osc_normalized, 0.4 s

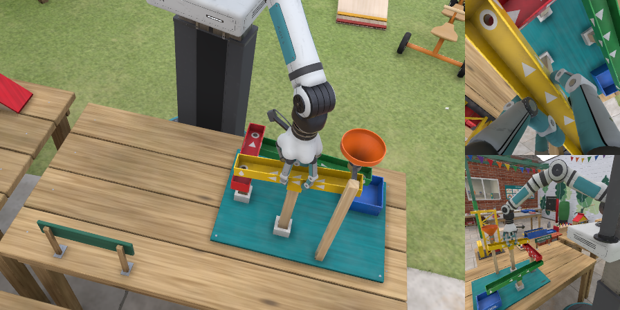R 456 516 302, 0 -2 -100, -24 97 -2, 69, tips 0 28 101, 30 -11 153, 31 38 153, -31 39 153, -31 -11 152. Base. Camera 1148 638 1193, -58 -24 -78, -45 89 6

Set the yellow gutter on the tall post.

[0.000, 0.000, 0.000, 0.000, 0.000, 0.000, -0.23, 0.000, 0.000, 0.000, 0.135, -0.044, 0.019, 0.131, 0.158, 0.002, -0.130, 0.156, 0.002, -0.135, -0.040, 0.020, 0.000, 0.000, 0.000]
